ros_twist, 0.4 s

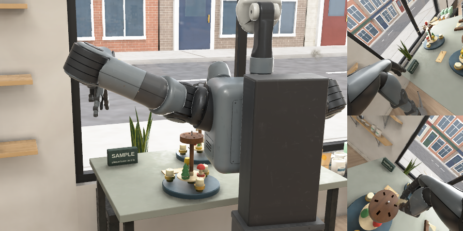R 452 79 253, 0 1 -100, 96 28 1, 0, tips 17 34 124, 24 56 125, 6 45 64, -14 43 56. L 458 439 312, 0 -1 -100, -96 27 0, 96, tips 17 10 123, 29 -103 124, 6 -103 124, -13 -40 66. Base. Camera -1097 447 670, 96 -17 -24, -17 -98 1

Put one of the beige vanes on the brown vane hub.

right_twist: {linear: {x: 0.002, y: -0.002, z: -0.024}, angular: {x: 0.03, y: -0.05, z: -0.10}}
right_gripper: {position: 0.000}
right_thumb: {thumb_x: 0.000, thumb_y: 0.000, thumb_z: 0.000}
right_index: {index_x: 0.000, index_y: 0.000, index_z: 0.000}
right_middle: {middle_x: 0.000, middle_y: 0.000, middle_z: 0.000}
right_ring: {ring_x: 0.000, ring_y: 0.000, ring_z: 0.000}
left_twist: {linear: {x: 0.000, y: 0.000, z: 0.000}, angular: {x: 0.00, y: 0.00, z: 0.00}}
left_gripper: {position: 0.096}
left_thumb: {thumb_x: 0.000, thumb_y: 0.000, thumb_z: 0.000}
left_index: {index_x: 0.000, index_y: 0.000, index_z: 0.000}
left_middle: {middle_x: 0.000, middle_y: 0.000, middle_z: 0.000}
left_ring: {ring_x: 0.000, ring_y: 0.000, ring_z: 0.000}
cmd_vel: {linear: {x: 0.000, y: 0.000}, angular: {z: 0.000}}
